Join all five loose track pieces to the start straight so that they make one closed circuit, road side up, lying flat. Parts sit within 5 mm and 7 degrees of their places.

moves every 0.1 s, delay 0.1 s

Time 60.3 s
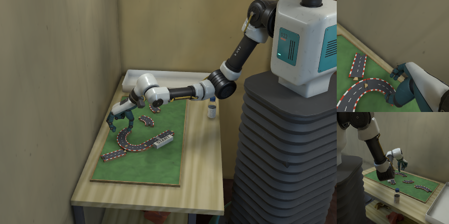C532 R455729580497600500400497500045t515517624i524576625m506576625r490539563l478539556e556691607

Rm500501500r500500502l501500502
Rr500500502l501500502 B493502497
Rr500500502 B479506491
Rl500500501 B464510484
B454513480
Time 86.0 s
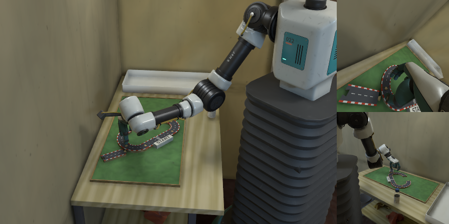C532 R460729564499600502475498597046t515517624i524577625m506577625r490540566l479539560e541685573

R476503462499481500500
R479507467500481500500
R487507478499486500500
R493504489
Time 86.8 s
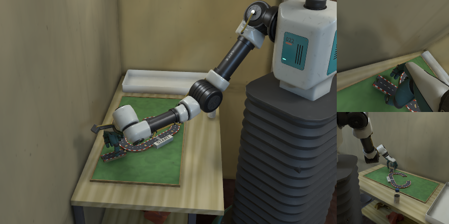C532 R451733550500600501450500587051t515514624i524580625m506580625r490540566l479539560e537680562

hold
R502505500
R502511500500500501500t500501500
R502514500t500506500i500498500m500498500r500500499l500500499
R501510500i500496500m500496500r500501500l499500500
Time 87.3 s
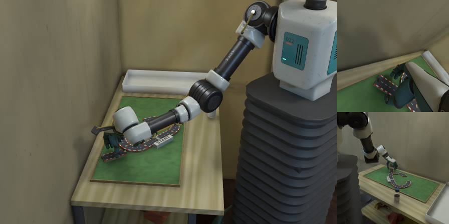C532 R451735550500600501450499587051t515514624i524580625m506580625r490540566l479539560e537680562

R501506500i500495500m500496500l500500501
R501503500i500495500m500496500r500500501l500500501
Rt500504500i500498500m500498500r500499500l501500499
Rt500500501i500499500m500498500l501500500
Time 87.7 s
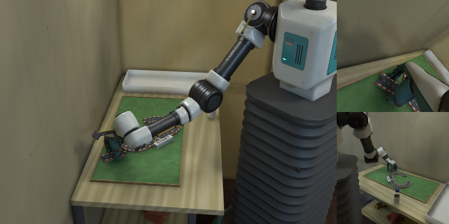C532 R451739550499600501450499586041t515520624i524575625m506575625r490541566l478539560e537680561

Rt500504500i500498500m500498500r500500499l500500499
Rt501510498i499494499m500495499r500500497l500500498
Rt501517496i499491499m500492498
Rt501516497i499491499m500492498r500500497l501501497
Rt501516497i499491499m500491498r500500497
Rt501517496i499490498r500500497l501501498
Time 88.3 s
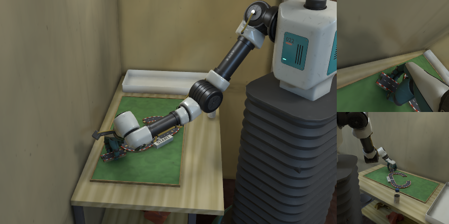C532 R451739550499600501450499586033t515524624i523572625m507572625r490540563l479539557e537680561

Rr500500497l500500498
Rr500500497l500500498
hold
Rr500501498l500501498
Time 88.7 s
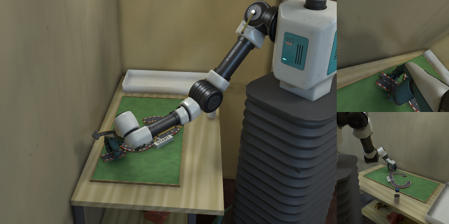C532 R451739550499600501450499587033t515524624i523571625m507571625r490540559l479540554e537680561

R501495500
R501488500
R501481501500498500500r499501499l500501499
R502478502500495500500
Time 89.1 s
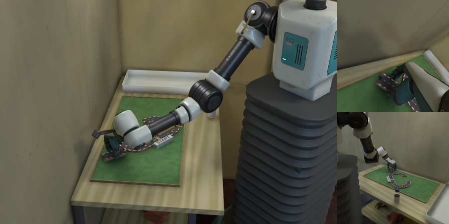C532 R451737550499600501450499586033t515524624i523571625m507571625r490541557l478541552e537680561

R504479505500489500500
R505483509500481500500r500502499l500500499
R506489514500473500500
R507494517500467500500
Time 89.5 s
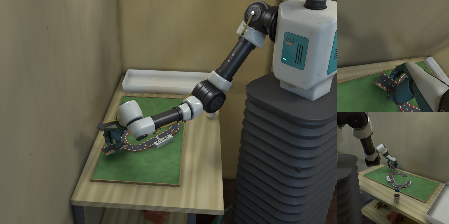C532 R452730552500600500435499576033t515524624i523571625m507571625r490542556l478542551e540684567

R508496519500464501500
R509497520500463501500
R509498521500463500500
R509498521500464500500
